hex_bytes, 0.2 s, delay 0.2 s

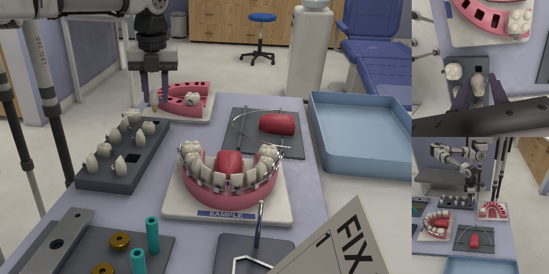R -119 314 750, 0 100 0, 100 0 4, 33. Base. Camera 414, 0 49 87, 100 -1 0

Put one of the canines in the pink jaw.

88482F7487FE7FF626C4C800800800
